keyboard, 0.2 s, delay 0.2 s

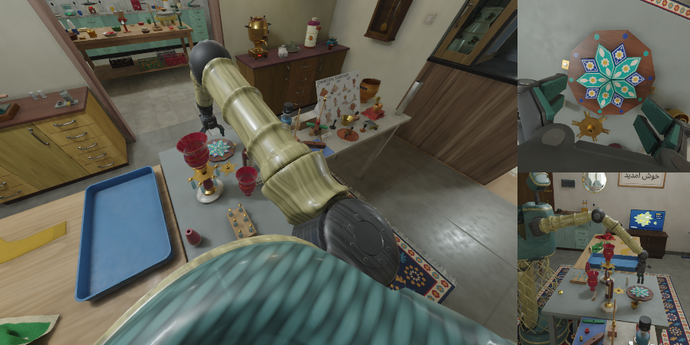R -290 688 882, 0 100 0, 87 0 50, 112. Base. Head -48 49. Camera 817, 0 76 65, 100 0 0

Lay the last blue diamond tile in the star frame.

> r15 w7
